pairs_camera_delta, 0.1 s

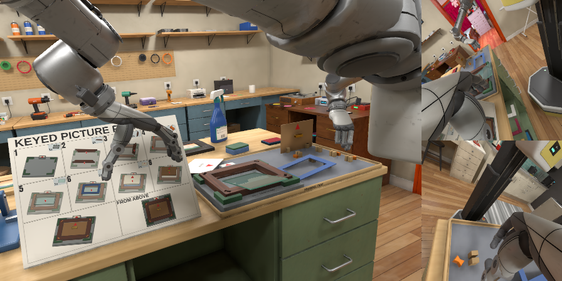R 507 30 1072, 7 96 26, -17 27 -95, 11, tips 16 31 122, 18 69 124, 6 47 80, -11 43 71. L -135 57 577, 7 96 26, -79 21 -58, 104, tips 7 24 126, 25 -126 126, 7 -127 126, -12 -127 123. Base. Camera 1266, -7 -96 -26

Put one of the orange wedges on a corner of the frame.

R: position x=+27 y=+5 z=+12 rotation rx=-0.3 ry=-2.7 rz=-0.8 grip=-3 thumb thumb_x=+1 thumb_y=+1 thumb_z=+0 index index_x=+0 index_y=-4 index_z=-1 middle middle_x=+0 middle_y=+0 middle_z=-1 ring ring_x=+0 ring_y=+0 ring_z=-1 | L: position x=+0 y=+0 z=+0 rotation rx=+0.0 ry=+0.0 rz=+0.0 grip=-1 thumb thumb_x=+0 thumb_y=+1 thumb_z=+0 index index_x=+1 index_y=+0 index_z=-1 middle middle_x=+0 middle_y=+0 middle_z=+0 ring ring_x=+0 ring_y=-1 ring_z=+0 | base forward=+0 left=+0 turn_left=+0.0
